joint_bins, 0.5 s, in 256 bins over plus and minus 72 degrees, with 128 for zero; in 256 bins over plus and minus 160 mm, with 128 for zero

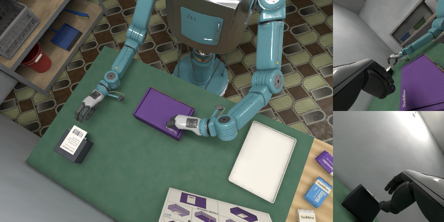R joints 37 12 -8 70 -81 -14 90, 739 -317 952, 86 -20 -47, 48 -4 88, 32, tips 15 24 125, 21 70 126, 4 70 125. L joints 67 25 -39 68 98 -66 -54, 613 82 1006, 12 -45 -89, -24 85 -47, 3, tips 16 -39 122, 21 -55 124, 4 -58 124. Torso joints 290. Base. Camera 790 201 1847, -25 -20 -95, -41 91 -8

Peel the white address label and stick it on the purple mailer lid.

135 133 115 112 106 121 162 85 128 128 128 128 128 128 128 128 128 128 128 128 128 128 128 128 21 126 139 132 128 121 130 128 126 129 128 128 128 128
